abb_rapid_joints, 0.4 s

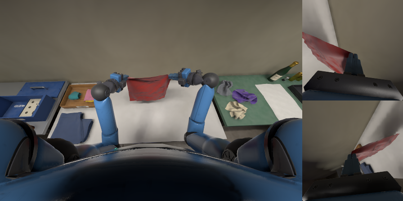R joints 11 12 129 51 -95 -124, 543 -123 475, 57 68 -46, -29 -36 -89, 2. L joints 1 3 142 18 -85 -102, 536 159 475, 84 -29 -47, 44 -16 88, 2. Torso joints 836. Base. Head 0 60. Camera 99 4 945, 50 0 -87, 0 -100 0
T_ROB_R: MoveAbsJ [10.5,12.3,128.9,51.0,-95.1,-123.6], vmax, fine, tool0;
T_ROB_R: g_MoveTo 1.6;
T_ROB_L: MoveAbsJ [1.0,3.1,142.2,17.6,-84.8,-101.7], vmax, fine, tool0;
T_ROB_L: g_MoveTo 1.8;
Set_torso [836.4];
Set_base [0.0,0.0,0.0];
Set_head [-0.1,60.1];

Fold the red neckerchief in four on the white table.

T_ROB_R: MoveAbsJ [10.2,12.4,128.9,50.8,-95.0,-123.5], vmax, fine, tool0;
T_ROB_R: g_MoveTo 0.0;
T_ROB_L: MoveAbsJ [1.3,3.1,142.0,17.9,-84.7,-101.9], vmax, fine, tool0;
T_ROB_L: g_MoveTo 0.2;
Set_base [-0.2,-0.5,0.0];
Set_head [-0.2,60.1];
